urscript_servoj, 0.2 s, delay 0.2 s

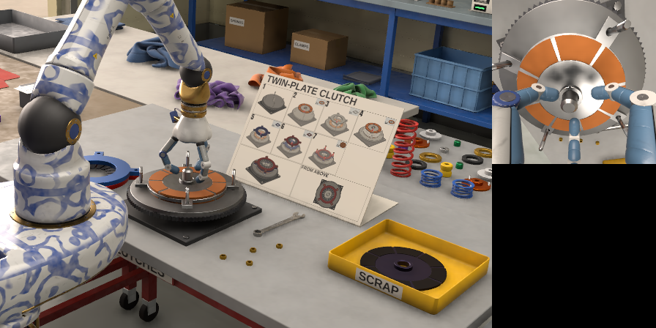R joints -17 36 -11 108 12 38 44, 497 68 96, -2 1 -100, 70 -71 -2, 58, tips 0 -33 134, 31 18 135, -36 22 139. Torso joints 594. Base. Camera -734 -1134 822, 71 60 -37, 66 -75 6
servoj([-0.3012, 0.6278, -0.1963, 1.8882, 0.2157, 0.6635, 0.7621])
rq_move(151)
set_thumb([0.000, -0.033, 0.134])
set_index([0.031, 0.018, 0.135])
set_middle([-0.036, 0.022, 0.139])
set_torso([0.594])
set_base([0.000, 0.000, 0.0000])

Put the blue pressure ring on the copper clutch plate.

servoj([-0.3171, 0.5455, -0.2171, 1.8761, 0.1913, 0.7591, 0.7823])
rq_move(165)
set_index([0.029, 0.016, 0.134])
set_middle([-0.029, 0.017, 0.133])
set_base([0.000, 0.000, 0.0001])
